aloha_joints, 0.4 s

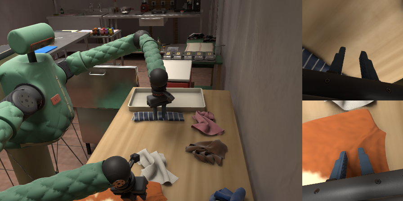R joints 34 84 -29 108 103 -77 -64, 669 -562 53, 22 37 -90, 97 -13 18, 25. L joints 108 16 -101 97 -74 82 19, 717 -128 120, 0 1 -100, -87 -50 0, 31. Torso joints 506. Base. Camera 798 -1166 746, -10 88 -46, 99 9 -4
[1.882, 0.275, -1.762, 1.697, -1.289, 1.436, 0.324, 0.28, 0.592, 1.464, -0.498, 1.885, 1.791, -1.337, -1.123, 0.22, 0.506, 0.000, 0.000, 0.000]

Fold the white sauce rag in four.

[1.888, 0.281, -1.759, 1.708, -1.289, 1.436, 0.329, 0.28, 0.580, 1.481, -0.498, 1.903, 1.789, -1.294, -1.122, 0.22, 0.507, 0.000, 0.000, 0.000]
